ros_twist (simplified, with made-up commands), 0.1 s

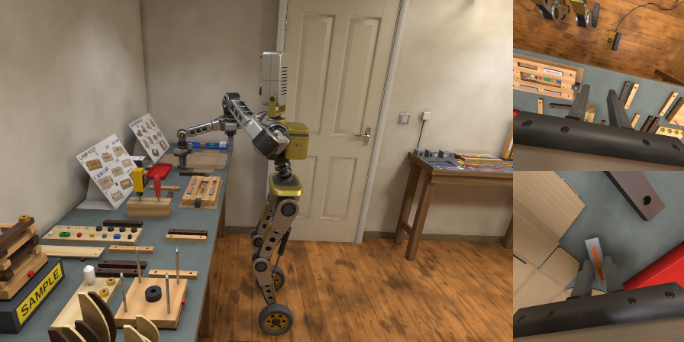R 587 -339 28, 0 0 -100, 55 83 0, 19. L 268 270 341, 1 0 -100, 3 100 0, 29. Base. Camera 241 1611 742, -7 -93 -35, -100 5 5

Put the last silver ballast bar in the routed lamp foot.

right_twist: {linear: {x: 0.000, y: 0.000, z: 0.090}, angular: {x: 0.00, y: 0.00, z: 0.00}}
right_gripper: {position: 0.009}
left_twist: {linear: {x: 0.000, y: 0.000, z: 0.000}, angular: {x: 0.00, y: 0.00, z: 0.00}}
left_gripper: {position: 0.029}
cmd_vel: {linear: {x: 0.000, y: 0.000}, angular: {z: 0.00}}
